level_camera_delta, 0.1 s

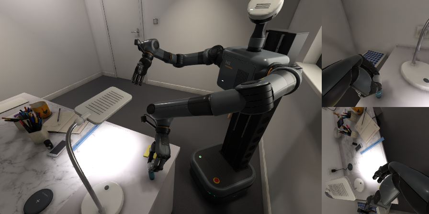R -132 306 738, -6 21 -98, -47 85 22, 50, tips 16 13 124, 27 79 125, 6 80 124, -16 80 121. L -50 549 380, -44 86 -24, -39 6 92, 17, tips 17 -30 123, 25 -64 125, 6 -62 125, -14 -43 56. Camera 647, -1 56 83, 100 2 0

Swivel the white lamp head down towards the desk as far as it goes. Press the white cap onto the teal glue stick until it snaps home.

R500500500500500500499t500501500i500500500m500499500r500501500 L502505501500500501485t504472489i499516495m500515493r500501501
